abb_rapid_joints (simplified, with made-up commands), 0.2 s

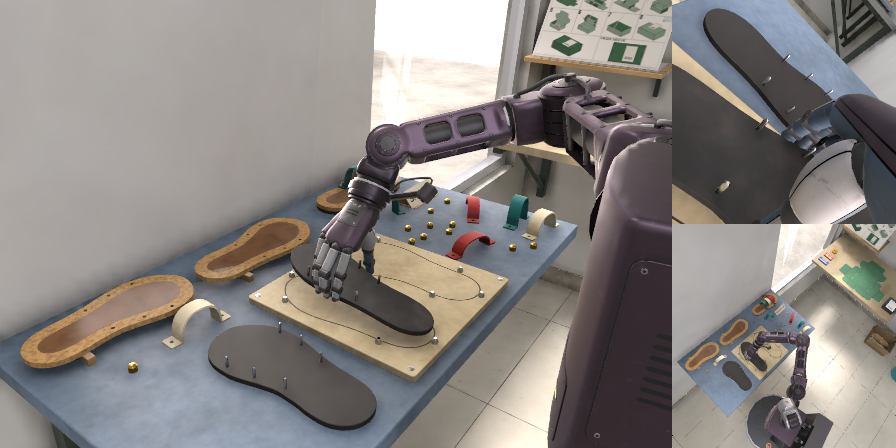R joints 92 72 -107 101 121 -55 -64, 434 -256 58, 1 -1 -100, 19 98 -1, 78, tips 13 -6 105, 18 84 106, 3 85 105, -11 86 103, -23 81 89. Torso joints 656. Base. Camera 120 418 513, 41 -80 -44, -89 -46 2
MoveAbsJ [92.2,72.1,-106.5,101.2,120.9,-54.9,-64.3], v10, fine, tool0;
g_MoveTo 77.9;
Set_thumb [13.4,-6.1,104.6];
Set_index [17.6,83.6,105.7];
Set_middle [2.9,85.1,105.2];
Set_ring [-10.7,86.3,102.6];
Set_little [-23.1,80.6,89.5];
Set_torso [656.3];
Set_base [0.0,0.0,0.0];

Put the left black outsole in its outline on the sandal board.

MoveAbsJ [92.3,71.9,-106.6,101.2,120.7,-54.9,-64.1], v10, fine, tool0;
g_MoveTo 62.9;
Set_thumb [13.2,14.2,107.4];
Set_index [17.6,75.0,107.3];
Set_middle [3.0,76.9,105.3];
Set_ring [-10.6,83.7,103.2];
Set_little [-23.0,79.5,90.1];
Set_base [0.0,-0.1,0.0];
